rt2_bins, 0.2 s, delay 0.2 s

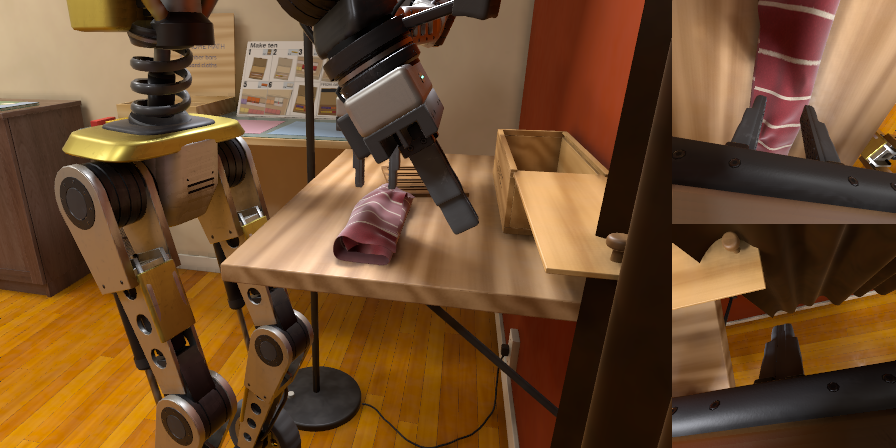R 541 -205 141, 50 16 -85, 30 -96 0, 0. L 333 68 76, 0 0 -100, -96 -28 0, 38. Base. Camera 645 -569 271, -48 80 -35, 86 51 -1

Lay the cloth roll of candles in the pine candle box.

0 128 128 128 128 128 128 255 128 128 122 129 128 128 170 128 128 128
